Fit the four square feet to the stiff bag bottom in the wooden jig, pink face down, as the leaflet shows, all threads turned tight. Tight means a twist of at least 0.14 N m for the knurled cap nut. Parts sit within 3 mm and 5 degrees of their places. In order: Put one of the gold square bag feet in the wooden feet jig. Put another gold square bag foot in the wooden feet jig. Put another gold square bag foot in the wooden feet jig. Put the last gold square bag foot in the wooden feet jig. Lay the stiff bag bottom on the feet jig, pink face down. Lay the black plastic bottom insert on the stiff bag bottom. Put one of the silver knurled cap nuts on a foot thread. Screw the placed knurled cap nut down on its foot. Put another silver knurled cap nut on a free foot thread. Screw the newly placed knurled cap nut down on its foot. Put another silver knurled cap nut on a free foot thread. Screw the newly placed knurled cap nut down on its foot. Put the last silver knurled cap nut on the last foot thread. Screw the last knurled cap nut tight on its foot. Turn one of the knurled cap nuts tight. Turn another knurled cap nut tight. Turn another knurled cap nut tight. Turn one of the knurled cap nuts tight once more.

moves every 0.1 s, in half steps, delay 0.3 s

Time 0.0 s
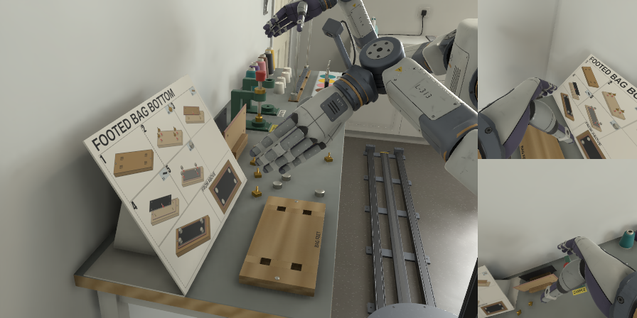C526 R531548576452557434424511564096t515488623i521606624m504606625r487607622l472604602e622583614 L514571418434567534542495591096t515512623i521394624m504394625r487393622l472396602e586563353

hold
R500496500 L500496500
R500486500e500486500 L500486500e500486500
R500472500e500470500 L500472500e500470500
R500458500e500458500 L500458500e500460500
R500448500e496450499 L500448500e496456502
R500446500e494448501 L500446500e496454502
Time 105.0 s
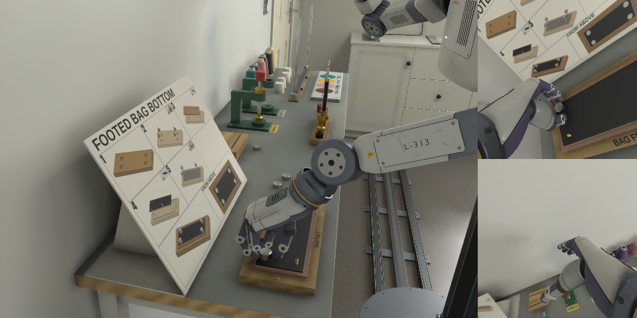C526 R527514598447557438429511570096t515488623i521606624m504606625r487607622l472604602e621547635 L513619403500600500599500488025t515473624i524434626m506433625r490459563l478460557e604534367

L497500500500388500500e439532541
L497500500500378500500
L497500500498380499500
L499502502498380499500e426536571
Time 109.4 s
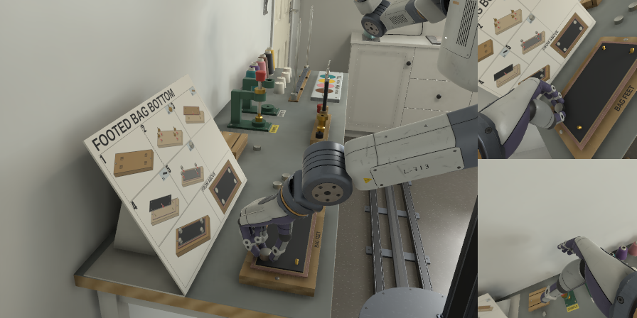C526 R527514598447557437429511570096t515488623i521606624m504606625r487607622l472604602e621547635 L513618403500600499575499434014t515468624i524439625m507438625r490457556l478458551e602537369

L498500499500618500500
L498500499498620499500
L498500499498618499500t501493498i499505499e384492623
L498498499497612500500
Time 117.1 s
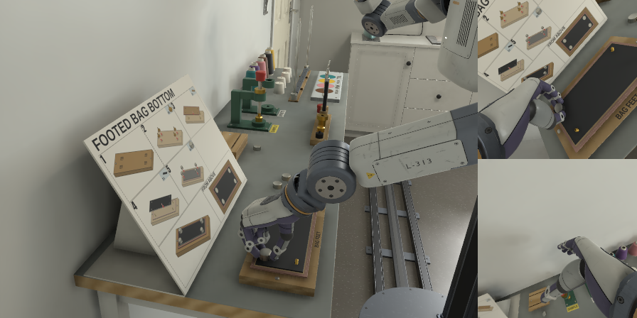C526 R528514598447557437429511570096t515488623i521606624m504606625r487607622l472604602e621547635 L513619403500600499583500444014t515467624i523439625m506438625r490458556l478458551e602534368

L498500499500600500500
L497500500500614500500
L496500499500620500500
L497500500498618499500e383498614
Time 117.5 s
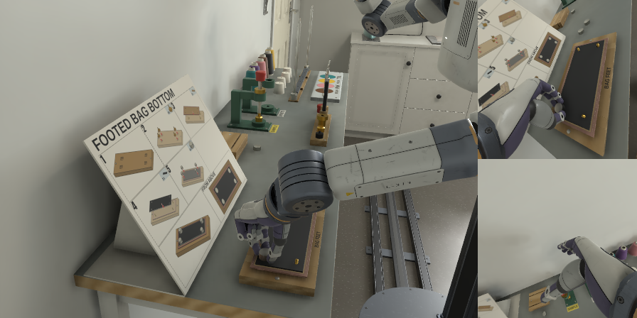C526 R528514598447557438429511570096t515488623i521606624m504606625r487607622l472604602e621547635 L513619403500600500541500409014t515467623i523439625m506438625r490457556l478458551e598544373

L497500500498618499500
L497498500498598499500t499486496i499507498
L499496502497556498500i499508498
hold
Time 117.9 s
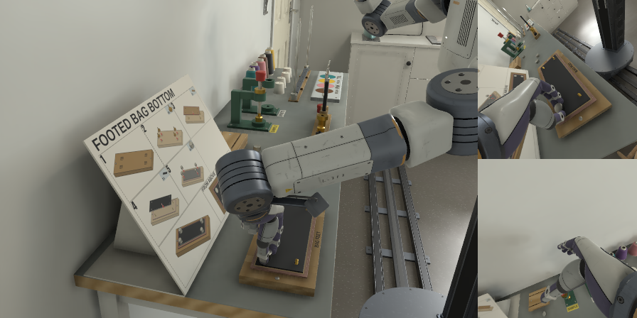C526 R528514598447557438429511570096t515488623i521606624m504606625r487607622l472604602e621547635 L512619403499600501469501405014t515467623i523439625m506438625r490457556l478458551e577548391

Lt499486495i499507498
Lt499488496i499505498m500506498
Lt498493498i499503499m500504499
Lt498494498m500503499
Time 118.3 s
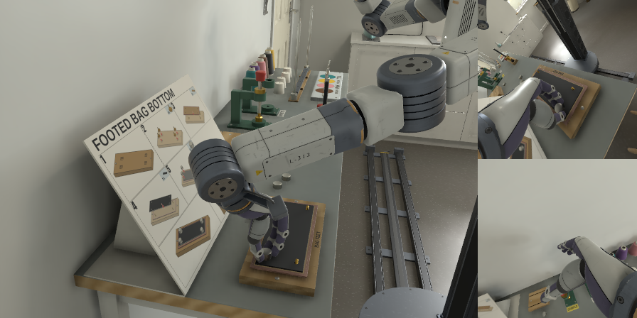C526 R527514598447557437429511570096t515488623i521606624m504606625r487607622l472604602e621547635 L512619403500600501431501428014t515467624i524439625m506438625r490457556l478458551e565546407

hold
L500498500500502500500
Lt499493498
L499498502
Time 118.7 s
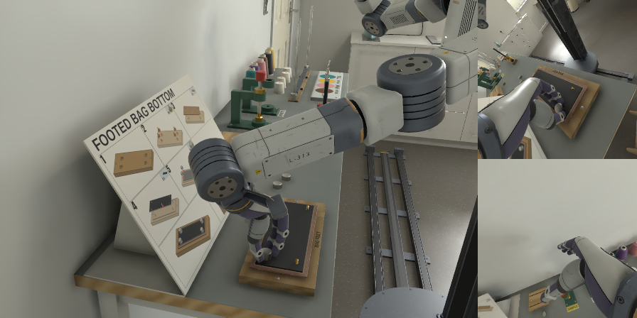C526 R527514598447557437429511570096t515488623i521606624m504606625r487607622l472604602e621547635 L512619403500600500431500428015t515468624i523439625m506437625r490457556l478458551e565546408

hold
hold
L500498500500496500500
L500498500500484500500t500497499i500501499m500501499
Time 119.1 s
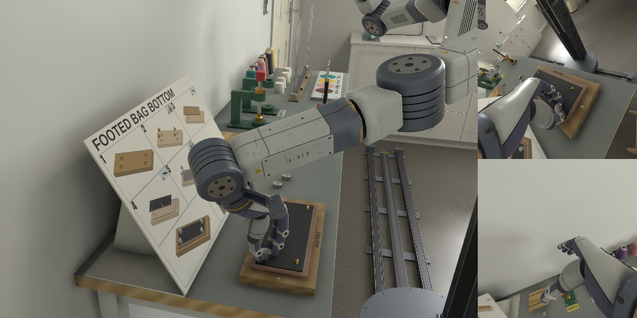C526 R527514598447557437429511570096t515488623i521606624m504606625r487607622l472604602e621547635 L512618403500600500430500428015t514468624i523439625m506437625r490457556l478458551e565546408

L500500500499446502500t500501500i500499500m500499500
L500502500499406502500t500503500i500497500m500497500e583502380
L502498497502384501500t500503500i500497500m500497500
L504498498502380501500
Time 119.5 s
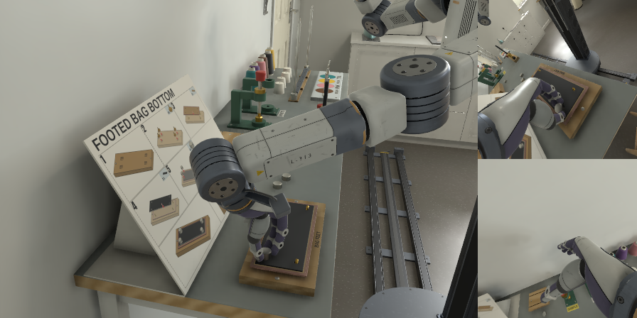C526 R527514598447557437429511570096t515488623i521606624m504606625r487607622l472604602e621547635 L512618403500600500434500425015t514468624i523439625m506437625r490457556l478458551e566546406

L501498498502378501500t500501500e611482402
L500498503502382501500
L500500503503400502500
L502500501502420504500m500499500e550466463
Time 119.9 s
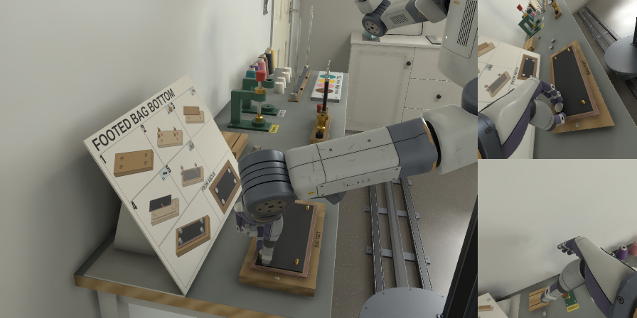C526 R528514598447557437429511570096t515488623i521606624m504606625r487607622l472604602e621547635 L512618403500600499513499401022t514472624i523435625m506434625r490457556l478458551e585547382

L501502498499432502500t501501500i500499500r500500503l500501501
L500500500500434500500r500502506l501502505
L500502503502440501500i500499501r500501504l500502504
L500500503502446501500t500501501i500499501r500503504
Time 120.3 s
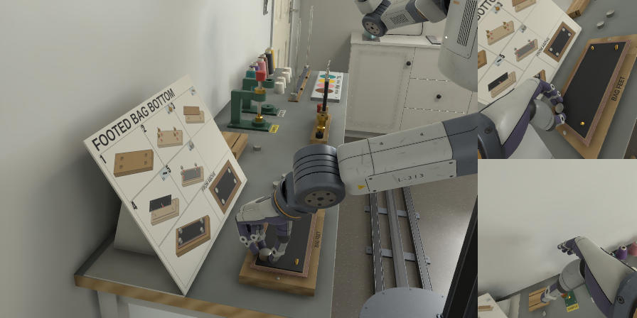C526 R528514598447557437429511570096t515488623i521606624m504606625r487607622l472604602e621547635 L512618403500600500567500426022t514472624i523435625m506434625r490457556l478458551e601541370

L499500502500448500500r500502503l501502503e502488497
L500500500500446500500r500502503
L500500500500440500500r500500502
L498502499500434500500r500500502l500500501
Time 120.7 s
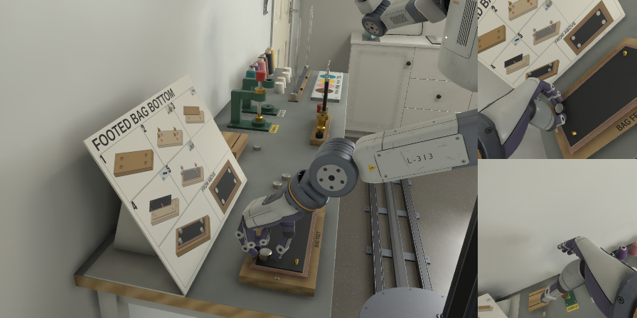C526 R528514598447557437429511570096t515488623i521606624m504606625r487607622l472604602e621547635 L512618403500600500594500465025t515473624i524434626m506433625r490459562l478460555e605536368

L496500499500430500500
L497498500500420500500r500500502l500499501
L499500502500402500500e456530529
L497500500500386500500l500499501
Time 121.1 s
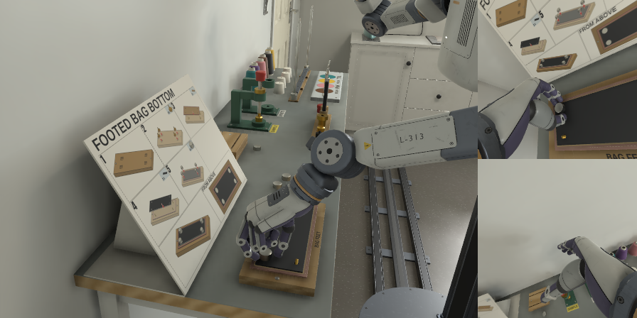C526 R528514598447557438429511570096t515488623i521606624m504606625r487607622l472604602e621547635 L512618403500600500600500508025t515473625i524433626m506433625r490460565l479462558e604537368

L497500500500380500500l500500501e427538557
L499500502498378499500l500500501
L499500502498380499500
L499502502500378497500e431536578
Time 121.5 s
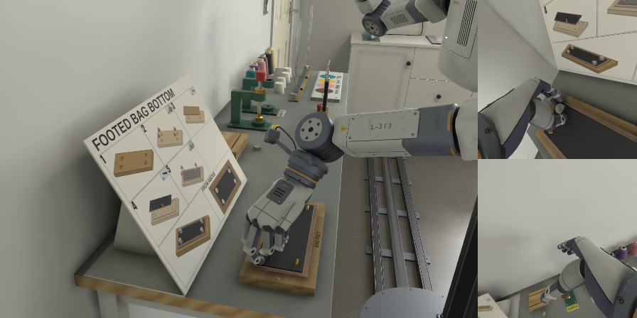C526 R528514598447557438429511570096t515488623i521606624m504606625r487607622l472604602e621547635 L512618403500600501569500572025t515473625i524433626m506433625r490460566l479461559e596543373

L500502500500380497500
L500500500500378497500
L502500501501380498500
L502502501501402498500e459506564
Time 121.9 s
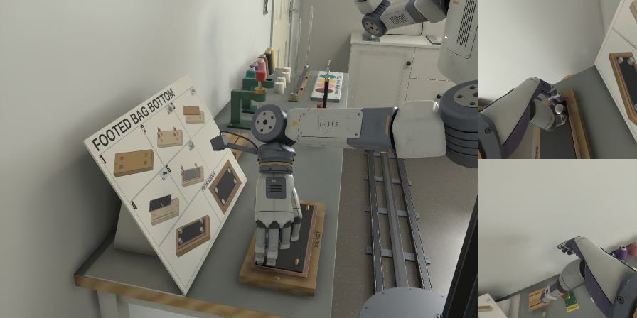C526 R528514598447557438429511570096t515488623i521606624m504606625r487607622l472604602e621547635 L512618403499600500490500599025t515473625i524433626m506433625r490460566l479461559e582551387

L502502501498446499500
hold
hold
hold
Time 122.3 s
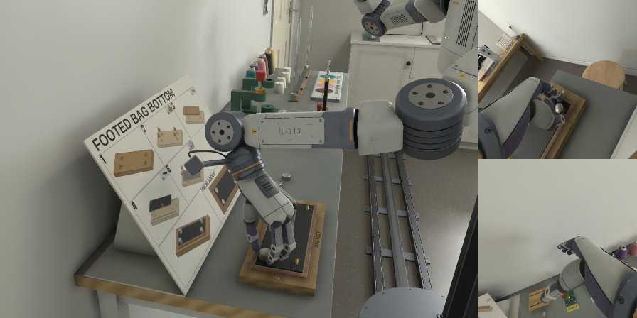C526 R527514598447557438429511570096t515488623i521606624m504606625r487607622l472604602e621547635 L512618403500600500424500565025t515473625i524433626m506433625r490460566l479461559e572555402

hold
hold
hold
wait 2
L498500499502502501500t500494500i500506500m500505500
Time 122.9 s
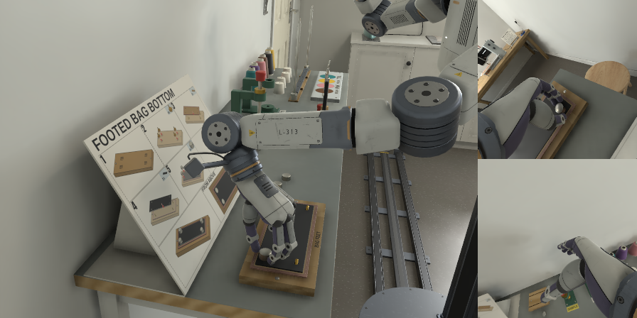C526 R528514598447557437429511570096t515488623i521606624m504606625r487607622l472604602e621547635 L512618403500600499423501564025t515473625i524433626m506433625r490460566l479461559e570555404

L498500499502504501500
L501502498500512500500m500505500
L503500500500526500500t501496499i500502499m500501499r500500499
L500500500500562500500t500498499m500503499r500499500
L500500500500596500500m500503500
L502500501500614500500t500498499i500501500e546478426
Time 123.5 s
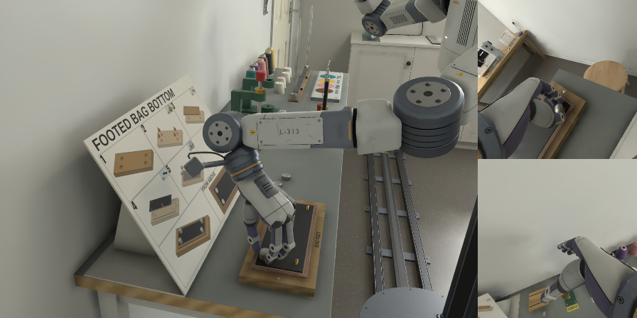C526 R527514598447557437429511570096t515488623i521606624m504606625r487607622l472604602e621547635 L512618403500600500426500567017t515469625i524438626m506437626r490460566l479461559e571555403

L502500501500616500500t500495499m500501500
L500500500500616500500t500490497i499503499m500502498r500500497l500499498
L500500500500616500500t500489497i499504499l501500497e566462427
L501500498500618500500t499491498i499503499
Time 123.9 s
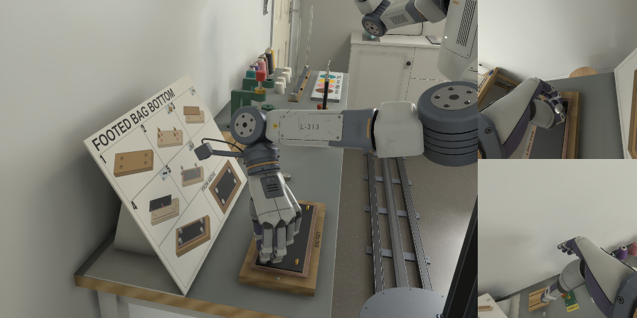C526 R528514598447557437429511570096t515488623i521606624m504606625r487607622l472604602e621547635 L512618403500600500477500597016t515470625i524439625m506438626r490459566l479461559e578553392

L501500498500618500500t499491498i500504499m500503499r500500497l501499497
L501500498502620501500t499490497m500504498l501500498
L501500498502614501500r500500497l500500498
L500498497502596501500t499492498r500500497l500500498e534460473
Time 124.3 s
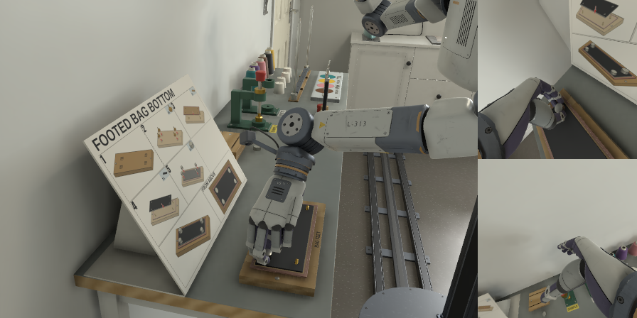C526 R527514598447557437429511570096t515488623i521606624m504606625r487607622l472604602e621547635 L512619403500600500548500588015t516468624i523439625m506437625r490459564l479461557e591546377

L498500496502576501500t499493498m500504499l500500498
L498500496503566500500r499500497l500499498
L500500497501560498500l500499498
L498498496500556500500r500499498
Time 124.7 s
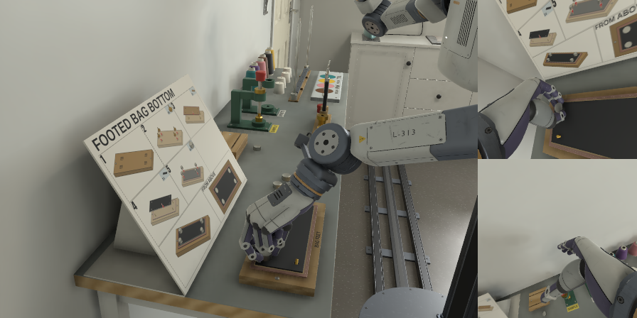C526 R528514598447557437429511570096t515488623i521606624m504606625r487607622l472604602e621547635 L513619403500600499599500516014t516467624i524439625m506437625r491460560l479461554e603538369

L497500498500552500500t499494498i499503499l500499499
L497500498500550500500
L497498498500552500500r499498499
L497498498500560500500t499493498e488528511
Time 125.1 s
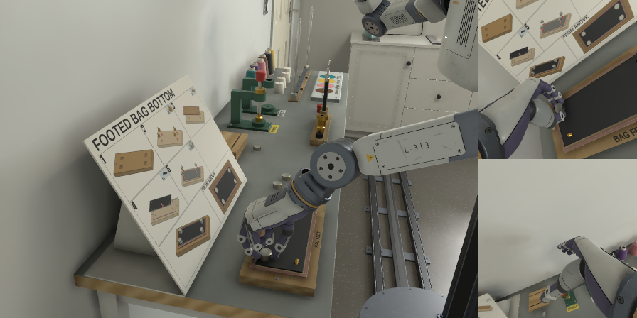C526 R528514598447557437429511570096t515488623i521606624m504606625r487607622l472604602e621547635 L513619403501600500596499472014t516467624i524439625m506437625r490459558l479460552e604534368

L498500499502570501500t499492498i499504499e483544518
L498500499502576501500t498491498
L498500499500588500500
L497500500498606499500t498492498
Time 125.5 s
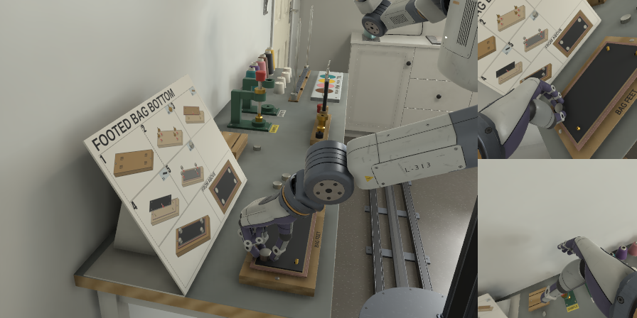C526 R528514598447557437429511570096t515488623i521606624m504606625r487607622l472604602e621547635 L512618403500600499579499438015t516468624i524438625m506438625r490457557l478459551e602537369

L497500500500616500500t498493498
L497500500501620498500t498495499i499503499m500503499
L499500502500620497500
L499502502497616498500t498496499r500500501l500500501
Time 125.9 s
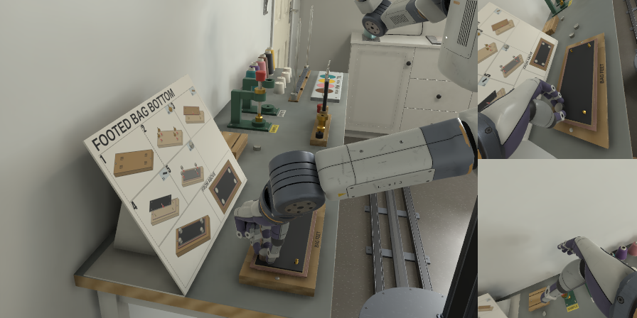C526 R528514598447557438429511570096t515488623i521606624m504606625r487607622l472604602e621547635 L512619403499600500527500404014t516467624i524438625m506437625r490457556l478459551e592545376

L499500502497590498500t498497499m500502499r500501502l500500502
L500498503498546496500i500503499l501501502
Lr500501502l501501502
L501500498498502499500
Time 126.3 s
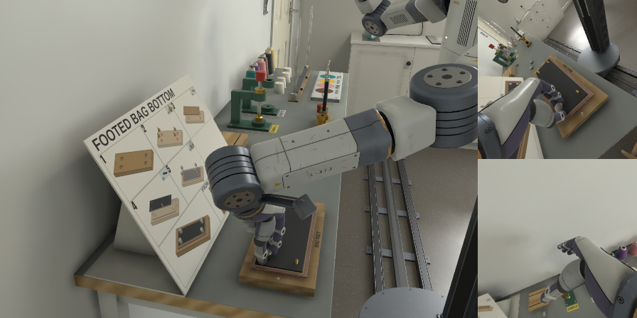C526 R528514598447557438429511570096t515488623i521606624m504606625r487607622l472604602e621547635 L512619402499600501446500416015t516467625i524438625m506437625r490457557l478459551e570547399

Lr500500501
Lr500500501
hold
hold
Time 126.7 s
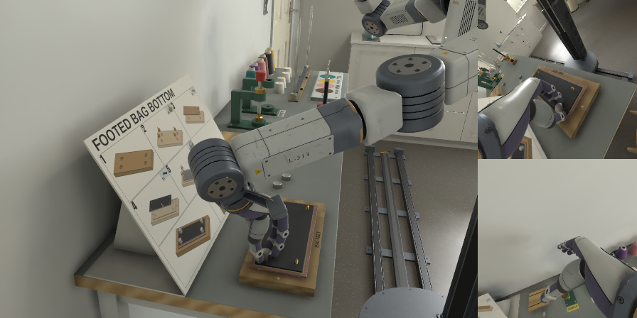C526 R528514598447557438429511570096t515488623i521606624m504606625r487607622l472604602e621547635 L512619403500600501430500428015t516468625i524438625m506437625r490458559l479460554e565547408

L502498501
hold
hold
hold
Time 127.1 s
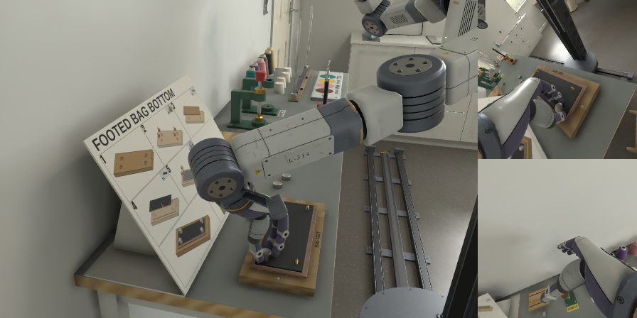C526 R527514598447557437429511570096t515488623i521606624m504606625r487607622l472604602e621547635 L512619403500600500430500428016t515468625i524438625m506437625r490458560l479460554e565547408

L502500501500496500500t499497499
L500500500500486500500t500499500i500501500m500501500
L501500498500448500500t500501500i500499500m500499500e541496433
L501502498500406500500t500503500i500496500m500496500
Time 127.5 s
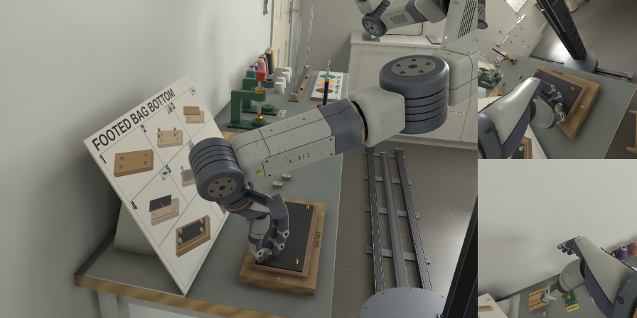C526 R527514598447557437429511570096t515488623i521606624m504606625r487607622l472604602e621547635 L512618403500600500430500428016t515468625i524438625m506437625r490458560l479460554e565547407

L504500498500384500500t500504500i500496500m500495500
L503498500502380501500m500497500e612492385
L502498501502378501500i500498500m500498500
L502498501502380501500t500501500m500501500r500500502l500500502
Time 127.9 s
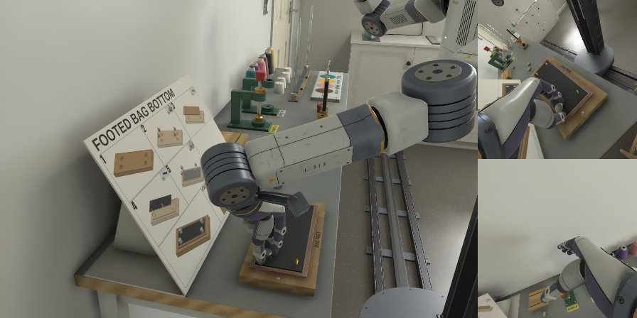C526 R527514599447557437429511570096t515488623i521606624m504606625r487607622l472604602e621547635 L512619403500600499460499408018t515470625i524437625m506436625r490458560l479460554e574547394

L500498503502398504500e576462443
L502498501502420504500i499500500
L500500500502430501500r500500502l500500502
L500502500500436500500r500500502
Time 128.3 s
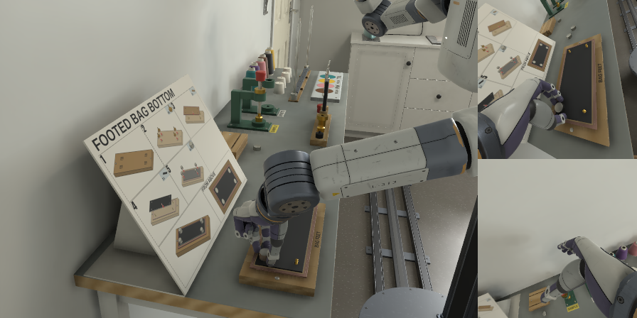C526 R528514598447557437429511570096t515488623i521606624m504606625r487607622l472604602e621547635 L512619403501600499543499410025t515473625i524434625m506432625r490459560l479460555e596544374

L499500502500444500500r500500502l500500502
L499498502502448501500r500500502
L500500503500448500500e500484497
L502500501500448500500r500501501l501500501
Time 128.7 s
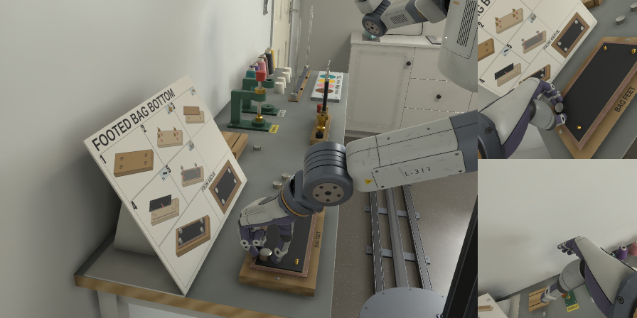C526 R528514598447557437429511570096t515488623i521606624m504606625r487607622l472604602e621547635 L513619403500600499583499444024t515473625i524434625m506433625r490459563l478460557e603537368

L500500500500442500500r500501501
L498502499500434500500l501501501
L497500500499430502500
L497498500499422502500
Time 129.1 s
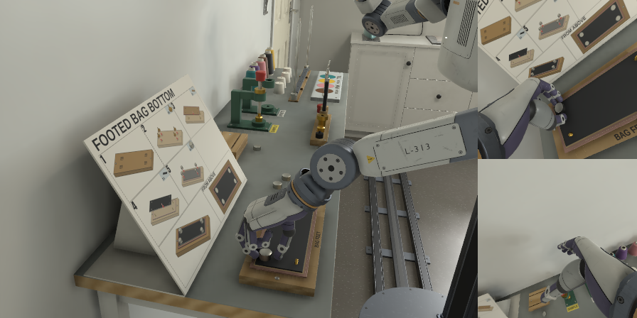C526 R528514598447557437429511570096t515488623i521606624m504606625r487607622l472604602e621547635 L513619403500600500596500473024t515473625i523434625m506433625r490459565l478460558e604534367

L497500500500404500500
L497500500500386500500e441536542
L497500500500380500500
L496498502500378500500
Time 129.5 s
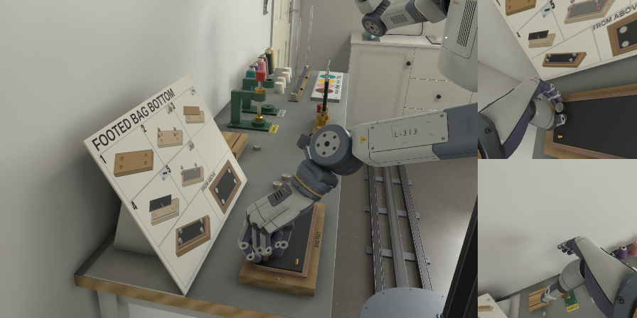C526 R528514598447557438429511570096t515488623i521606624m504606625r487607622l472604602e621547635 L513619403500600500596500527024t515473625i523434625m506434625r490460566l479461559e602538369

L499502502498378499500e424538573
L500502500500380497500
L500500500500380497500
L502502501501380498500e442526579
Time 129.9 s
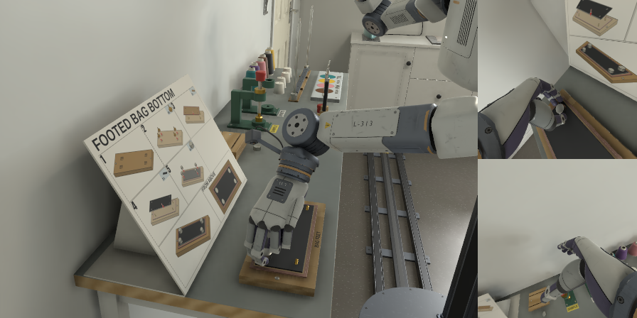C526 R528514598447557438429511570096t515488623i521606624m504606625r487607622l472604602e621547635 L512618403499600500554500584024t515473625i523434625m506434625r490460566l479461559e589546379

L500502503501378498500
L500500500498398499500
L502500501498444499500
L500500500500482500500
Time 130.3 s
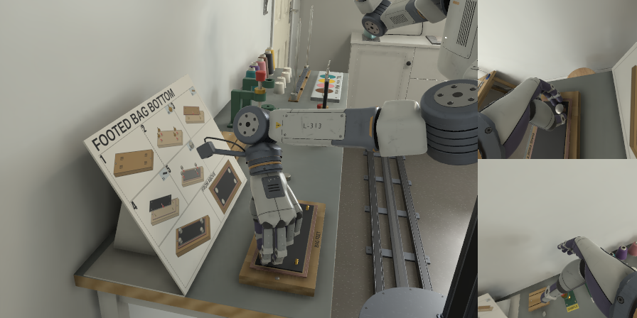C526 R527514598447557438429511570096t515488623i521606624m504606625r487607622l472604602e621547635 L512618403500600500460500592024t515473625i523434625m506434625r490460566l479461559e576553395

hold
L501500498500500500500
hold
Lt500495500i500503500m501503500
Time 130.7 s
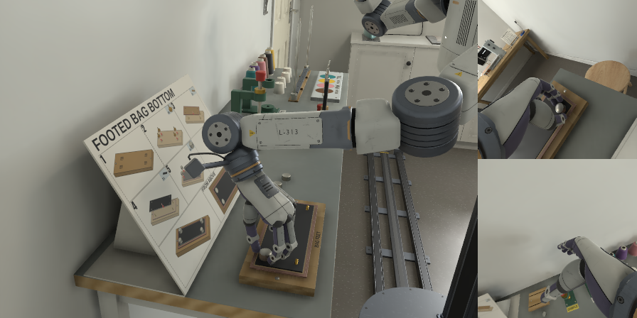C526 R527514598447557438429511570096t515488623i521606624m504606625r487607622l472604602e621547635 L512619403500600500423500563024t515473625i523434625m506434625r490460566l479461559e571555404

L498500499500502500500i500504500m501505500
L498500499500504500500t500495500i500504500m500505500
L500498500500512500500t500496499i500501500m500501500
L500498500500522500500t501492497i500502499m500502498r500500499l500500499
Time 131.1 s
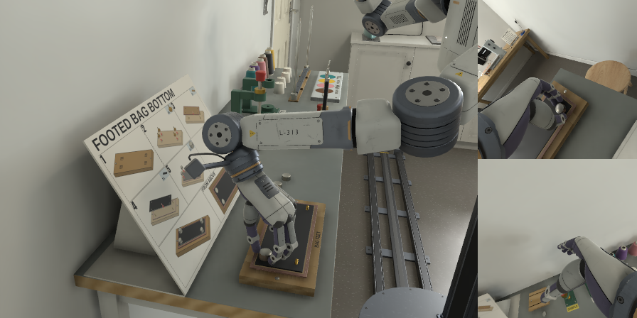C526 R527514598447557437429511570096t515488623i521606624m504606625r487607622l472604602e621547635 L512619403500600500423500563023t515472625i523434625m506434625r490460566l479461559e571555404

L500500500500554500500t501487496i499504499m500504498r500500497l500500497
L500500500500590500500t500490497l501500497e535484441
L503500500500610500500r500500497
L503500500500616500500t500490497i500505498m500506498r500500497l501499498
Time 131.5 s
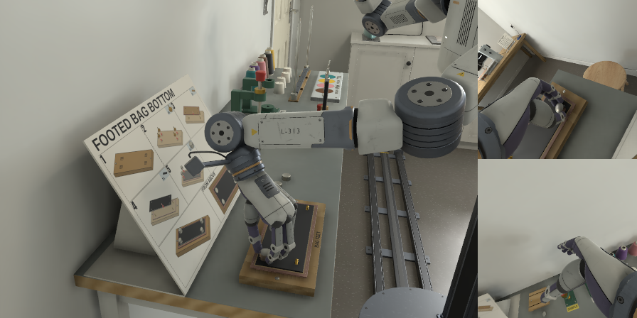C526 R527514598447557437429511570096t515488623i521606624m504606625r487607622l472604602e621547635 L512618403500600500428500570017t515469624i524437625m506437625r490460566l479461559e571555402

L501500498500618500500t500488496l500500498
L500500500500618500500i499505498m500507497r500500497l500500498e564462426
L500500500502618501500t500487496r500500497l500500498
L501498498503618500500t500486496i499505499l500499498
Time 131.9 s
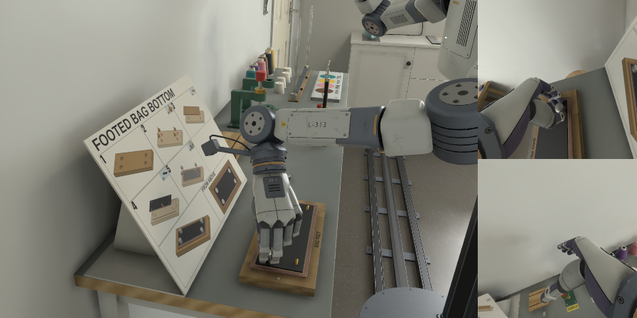C526 R528514598447557437429511570096t515488623i521606624m504606625r487607622l472604602e621547635 L512619403500600499483501598015t516467624i523437625m506437625r490460563l479461556e580551389

L501498498503618500500r500499497l500499498
L501500498502616501500m499507497l500499498e560458456
L498498499500602503500t499487496
L498498499502580501500t499489496m499507497r500499499l500499499
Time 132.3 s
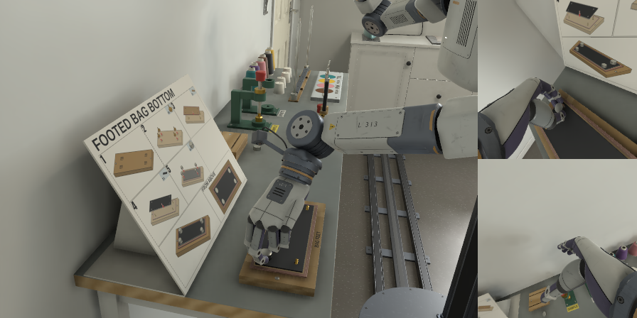C526 R528514598447557437429511570096t515488623i521606624m504606625r487607622l472604602e621547635 L512619403501600500571500571015t516467624i523438625m507437625r490460559l479460553e594543375

L498498499502566501500t498490497m500506498e510476490
L498498499502562501500i499505498r499498499
L498498499502556501500t498494498i499502499m501504498
L498500499500552500500t499494498
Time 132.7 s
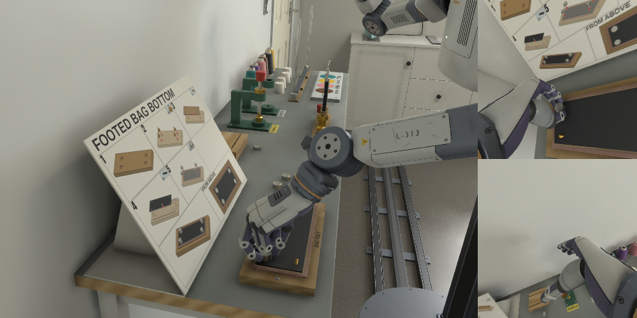C526 R528514598447557437429511570096t515488623i521606624m504606625r487607622l472604602e621547635 L513619403501600499600499506014t516466624i524438625m506437625r490459557l478459551e604537368

L498500499500552500500
L498498499500552500500t499492498
L498498499500556500500t500488497i500504499m500505499e497530508
L498498499500568500500t500486496i499506499m499506498e490550515
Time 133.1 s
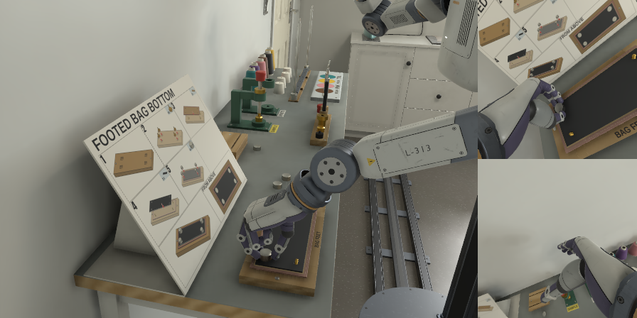C526 R528514598447557437429511570096t515488623i521606624m504606625r487607622l472604602e621547635 L513619403500600500594500466015t515468624i523438625m506437625r490457556l478458551e603533368

L500500500502576501500t500485495i499507498m499507497e479556524
L500500500502584501500t499486496
L499500502500598500500t499488496i499506498m500506497
L499500502498612499500t498489496m500506498
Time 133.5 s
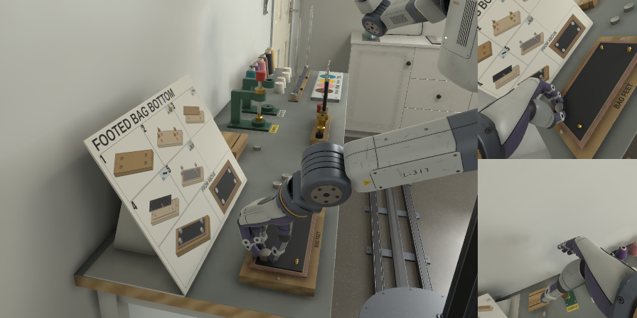C526 R528514598447557437429511570096t515488623i521606624m504606625r487607622l472604602e621547635 L513619403500600499572499431015t516467624i524437625m506437625r490457556l478458551e602539369

L499500502498618499500i499505498
L499500502498620499500m500505498e383500611
L499500502498620499500
L499498502498602499500t499486496i499506499m500507498
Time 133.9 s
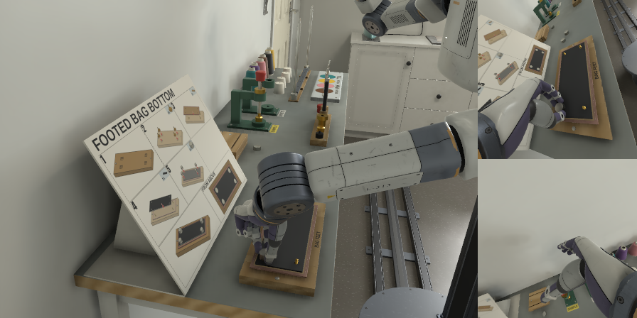C526 R528514598447557438429511570096t515488623i521606624m504606625r487607622l472604602e621547635 L512619403499600500513500401014t516467624i523438625m506438624r490457556l478458551e589547379

L502496501498560496500t499485495i499508498m500507497
Lm500508497
Lt499486495m500506497
Lt499488496i499505498m500505498
